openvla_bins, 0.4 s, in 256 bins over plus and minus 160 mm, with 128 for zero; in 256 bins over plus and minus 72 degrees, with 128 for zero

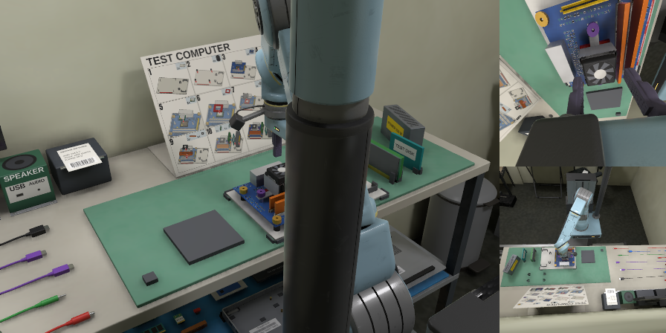R 62 -31 1051, 2 87 50, 51 42 -75, 55. Base. Camera 625, -2 -86 -50

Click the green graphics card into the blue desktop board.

128 128 128 128 128 128 194 126 61 128
